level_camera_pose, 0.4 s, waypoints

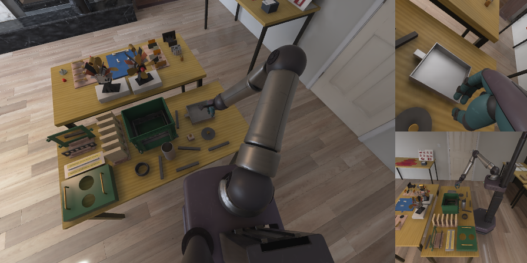R 84 850 572, 4 99 -13, -26 14 96, 13, tips 15 33 124, 24 61 125, 6 61 125, -10 40 66, -21 39 59. Base. Camera 982, 0 88 47, 100 0 0
R521712393504599487474514596013t500500500i500500500m500500500r500500500l500500500 B500500500

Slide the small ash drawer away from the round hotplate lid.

R510732398500600500467500595014i500501500
